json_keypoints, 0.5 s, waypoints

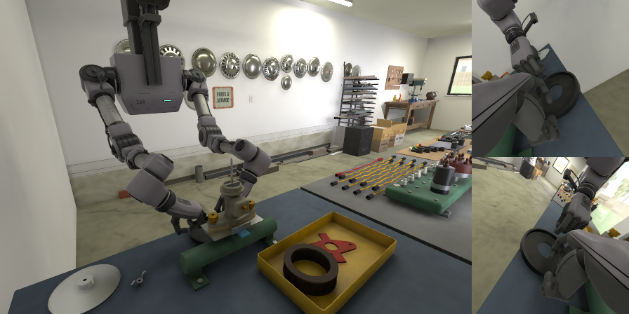R 592 -68 33, 0 8 -100, 11 99 8, 12, tips 16 28 108, 23 66 109, 5 43 74, -11 40 67, -27 38 59. L 592 75 34, 0 -9 -100, -10 99 -9, 12, tips 15 -27 108, 23 -65 110, 5 -44 74, -11 -40 66, -27 -38 60. Base. Camera 1177 -291 466, -79 53 -30, 56 83 -1
{"right": {"points": [591.8, -78.2, 153.0, 590.6, -84.1, 32.1, 593.9, -52.4, 34.7], "thumb": [15.6, 27.5, 108.3], "index": [22.6, 65.7, 109.4], "middle": [5.0, 43.2, 74.2], "ring": [-11.3, 40.1, 66.6], "little": [-27.1, 37.9, 59.0]}, "left": {"points": [591.9, 85.3, 153.7, 590.8, 90.9, 32.7, 594.0, 59.0, 35.5], "thumb": [15.3, -27.3, 108.2], "index": [22.6, -65.5, 109.6], "middle": [5.0, -43.5, 74.2], "ring": [-11.3, -40.2, 65.9], "little": [-27.1, -37.7, 59.7]}, "base": [0.0, 0.0, 0.000]}

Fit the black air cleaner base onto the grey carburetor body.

{"right": {"points": [590.2, -78.9, 121.5, 589.2, -84.9, 0.5, 592.6, -52.8, 3.2], "thumb": [15.6, 27.7, 108.3], "index": [22.6, 65.5, 108.7], "middle": [5.0, 43.0, 74.7], "ring": [-11.3, 39.9, 66.9], "little": [-26.6, 37.6, 58.2]}, "left": {"points": [589.4, 85.4, 121.2, 588.4, 91.1, 0.3, 591.7, 58.9, 3.1], "thumb": [14.9, -27.6, 108.5], "index": [22.2, -65.2, 110.0], "middle": [5.0, -43.5, 74.3], "little": [-27.1, -37.0, 59.2]}, "base": [0.1, 0.1, 0.000]}
